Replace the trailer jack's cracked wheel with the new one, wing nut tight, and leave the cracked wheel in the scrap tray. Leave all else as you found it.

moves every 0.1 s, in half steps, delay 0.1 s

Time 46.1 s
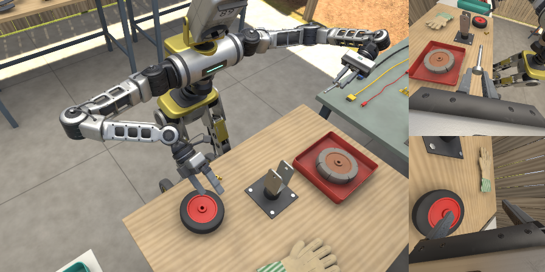C550 R512692352558557442540418459110e409662395 L631671459436557449438500578023e621666537

R490504493
R497502497
hold
hold
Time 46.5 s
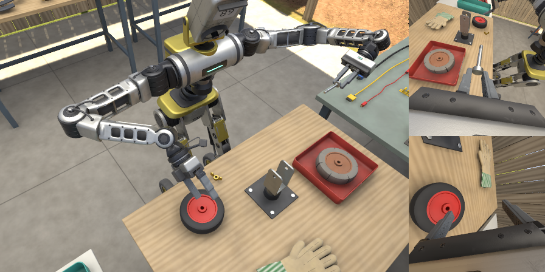C550 R509694350557557441539418458110e407663397 L631671459436557449438500578023e621666537

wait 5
R511520491
R520538482
R518542481
R511534486
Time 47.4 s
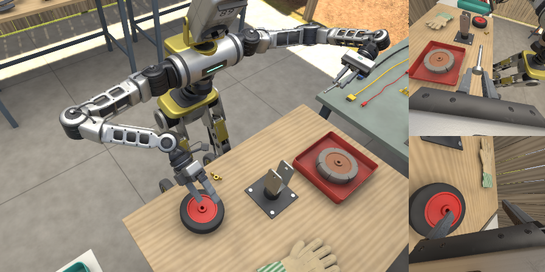C550 R511698348557557441539418458110e409663395 L631671459436557449438500578023e621666537

R505528496
R498524501498498501500
R482512513498488501500
R461510525501476502500
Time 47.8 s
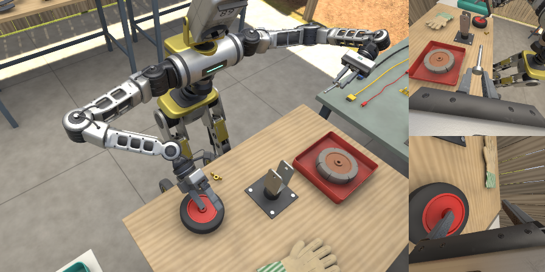C550 R512704347557557441539418459109e411664393 L631671459436557449438500578023e621666537

R445512534503470501500
R440512538503466501500
R442512537501466502500
R445512534501468502500e459508569
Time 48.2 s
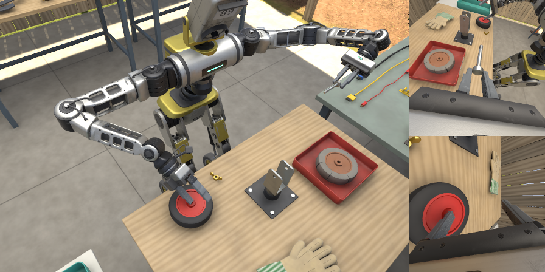C550 R502704354569557455547418468108e399665407 L631671459436557449438500578023e621666537

R445512534501468502500
R444510536501466502500
R446510536500468500500
R459510530500474500500
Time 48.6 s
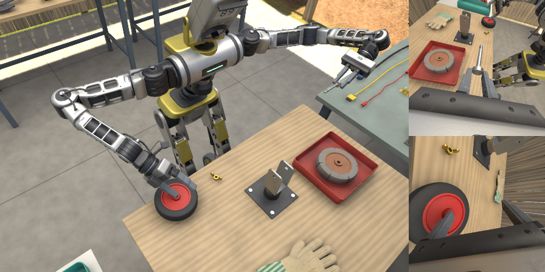C550 R490704361577557472554418481108e392667421 L631672459436557449438500578023e621666537

R468504521500482500500
R467490515
R456480514
R432484520
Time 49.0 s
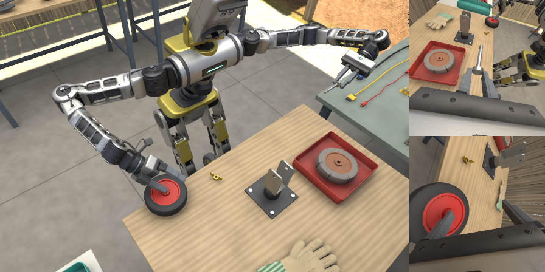C550 R482703366580557483556418488110e389670429 L631672459436557449438500578023e621667537

R415502526e491526577
R413522526
R430542521
R463556510
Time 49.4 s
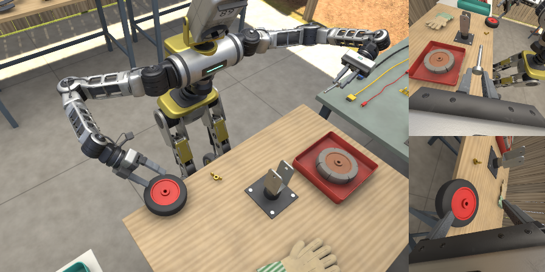C550 R465704371580557483556418488110e387674444 L631671459436557449438500578023e621666537

R490558502
R499546498
R499530498
R500516500
